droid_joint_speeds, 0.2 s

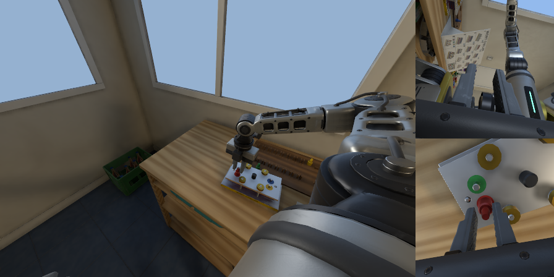R joints 78 91 -98 116 81 -72 107, 315 -417 883, 0 0 -100, -99 -17 0, 22. L joints 102 52 -146 108 -160 -65 127, 302 102 1001, -32 -95 0, -1 0 100, 25. Torso joints 436. Base. Camera 105 -58 1325, 60 -54 -59, -67 -75 0

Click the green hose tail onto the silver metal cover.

[0.07, 0.10, 0.12, 0.02, 0.10, -0.17, -0.11, 0.80, 0.00, 0.00, 0.00, 0.00, 0.00, 0.00, 0.00, 0.78, 0.000, 0.000, 0.000, 0.00]
